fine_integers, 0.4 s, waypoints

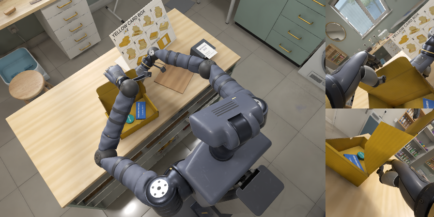R 634 -54 936, -1 31 -95, -3 95 31, 0, tips 33 78 95, 28 110 121, 6 40 64, -10 37 59, -22 38 55. L 616 38 1150, 37 -4 -93, -92 11 -38, 30, tips 15 -24 124, 21 -67 125, 4 -70 125, -13 -71 122, -28 -73 109. Base. Camera 24 260 2025, 34 -28 -90, -66 -75 -1
63373,-5373,93593,528,-30956,-4912,0,3311,7848,9451,2847,10953,12120,555,4029,6387,-976,3727,5925,-2202,3755,5487,61648,3802,114990,-18992,21307,-4108,2956,1547,-2411,12397,2061,-6740,12529,409,-6993,12520,-1252,-7067,12169,-2782,-7256,10895,0,0,0

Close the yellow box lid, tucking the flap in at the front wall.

63371,-5361,93602,529,-30957,-4913,8,3311,7843,9448,2824,10957,12116,554,4006,6357,-978,3731,5918,-2187,3708,5552,61568,3771,113634,-18991,21310,-4101,3075,1519,-2376,12418,2061,-6940,12529,408,-7026,12525,-1257,-7024,12114,-2773,-7235,10895,3,0,4
